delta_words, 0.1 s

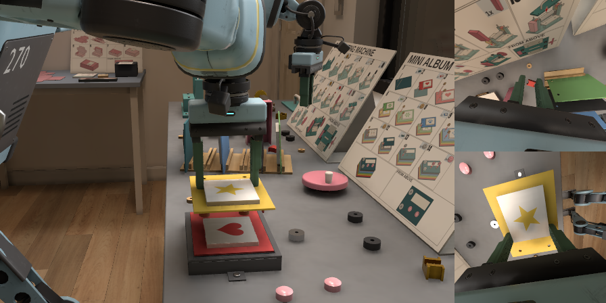R 0 245 706, 1 100 0, -99 1 -12, 73. L 198 212 1213, 0 100 0, -43 0 -90, 22. Base. Camera 348, 0 27 96, 100 0 0

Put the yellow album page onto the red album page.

R down 11 close 10 L right 0 B500500500
